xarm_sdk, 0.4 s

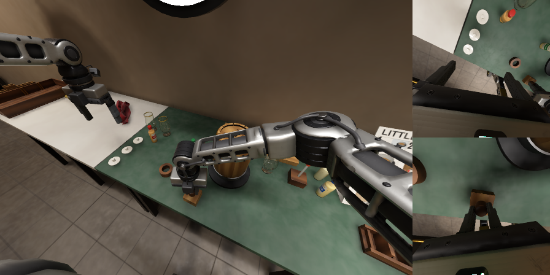R 343 103 55, 0 0 -100, 10 -100 0, 25. L 470 451 253, 0 0 -100, 0 -100 0, 110. Base. Camera 122 13 548, 72 12 -69, 16 -99 0
right.set_servo_cartesian([342.7, 102.6, 54.9, 179.9, 0.1, 5.5])
right.set_gripper_position(195)
left.set_servo_cartesian([469.6, 450.8, 252.9, -180.0, 0.0, 0.1])
left.set_gripper_position(850)
base.move(0.0, 0.0, 0.0)

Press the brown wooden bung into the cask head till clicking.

right.set_servo_cartesian([350.3, 92.2, 130.6, 179.9, 0.1, 5.4])
right.set_gripper_position(0)
left.set_servo_cartesian([469.5, 450.8, 253.0, -180.0, 0.0, 0.1])
